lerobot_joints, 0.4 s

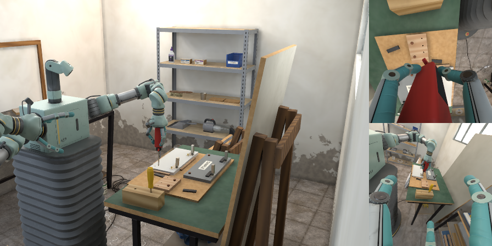R joints 49 63 7 105 -80 109 -140, 374 -301 462, 19 94 -29, 95 -25 -17, 142, tips 0 -82 147, 71 41 147, -71 41 147. L joints 114 54 -103 113 -110 110 -131, 439 276 239, 0 -1 -100, -89 -46 1, 39, tips 0 24 145, 27 -15 146, -25 -14 146. Torso joints 403. Base. Camera 1344 -1160 859, -44 85 -29, 88 47 1
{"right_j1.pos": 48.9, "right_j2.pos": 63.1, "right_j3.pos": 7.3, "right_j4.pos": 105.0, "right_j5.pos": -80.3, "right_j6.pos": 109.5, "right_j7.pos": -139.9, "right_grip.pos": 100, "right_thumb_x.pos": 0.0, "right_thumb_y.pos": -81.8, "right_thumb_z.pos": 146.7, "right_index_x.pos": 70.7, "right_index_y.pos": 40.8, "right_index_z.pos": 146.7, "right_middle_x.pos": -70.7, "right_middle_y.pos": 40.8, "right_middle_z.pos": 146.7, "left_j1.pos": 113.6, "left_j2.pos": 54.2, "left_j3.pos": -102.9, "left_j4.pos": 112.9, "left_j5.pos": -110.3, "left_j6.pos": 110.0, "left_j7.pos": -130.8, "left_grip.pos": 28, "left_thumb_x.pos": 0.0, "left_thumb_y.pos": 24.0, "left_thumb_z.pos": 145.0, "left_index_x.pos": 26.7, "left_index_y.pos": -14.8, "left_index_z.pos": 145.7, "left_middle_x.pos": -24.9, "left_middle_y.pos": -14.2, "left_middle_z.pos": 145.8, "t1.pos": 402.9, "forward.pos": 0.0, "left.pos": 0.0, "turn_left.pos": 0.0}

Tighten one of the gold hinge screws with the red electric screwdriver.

{"right_j1.pos": 48.9, "right_j2.pos": 63.1, "right_j3.pos": 7.3, "right_j4.pos": 105.0, "right_j5.pos": -80.3, "right_j6.pos": 109.5, "right_j7.pos": -140.0, "right_grip.pos": 100, "right_thumb_x.pos": 0.0, "right_thumb_y.pos": -81.8, "right_thumb_z.pos": 146.7, "right_index_x.pos": 70.7, "right_index_y.pos": 40.8, "right_index_z.pos": 146.8, "right_middle_x.pos": -70.7, "right_middle_y.pos": 40.8, "right_middle_z.pos": 146.8, "left_j1.pos": 114.1, "left_j2.pos": 66.3, "left_j3.pos": -108.0, "left_j4.pos": 108.1, "left_j5.pos": -115.6, "left_j6.pos": 110.6, "left_j7.pos": -136.9, "left_grip.pos": 17, "left_thumb_x.pos": 0.0, "left_thumb_y.pos": 1.2, "left_thumb_z.pos": 134.0, "left_index_x.pos": -4.3, "left_index_y.pos": 2.2, "left_index_z.pos": 128.0, "left_middle_x.pos": 6.0, "left_middle_y.pos": 2.9, "left_middle_z.pos": 127.2, "t1.pos": 403.0, "forward.pos": 0.1, "left.pos": -0.2, "turn_left.pos": 0.0}
